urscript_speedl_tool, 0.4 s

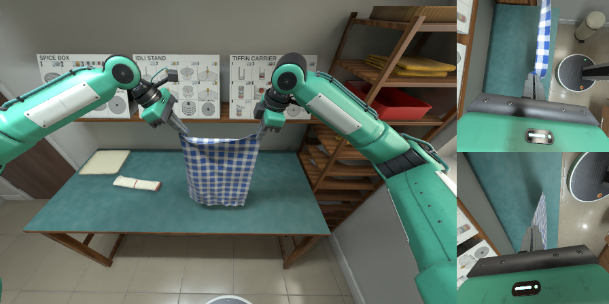R 103 317 432, -17 97 18, 0 18 -98, 2. L -148 296 434, 47 87 13, -3 16 -99, 2. Base. Head 0 42. Camera 1601, 0 67 74, 100 0 0

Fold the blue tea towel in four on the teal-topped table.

speedl(in_tool([0.000, 0.000, 0.000, 0.00, 0.00, 0.00]), a=5) # right
rq_move(254) # right
speedl(in_tool([0.000, 0.000, 0.000, 0.00, 0.00, 0.00]), a=5) # left
rq_move(255) # left
set_base([0.000, 0.000, 0.000])
set_head([0.00, 0.00])
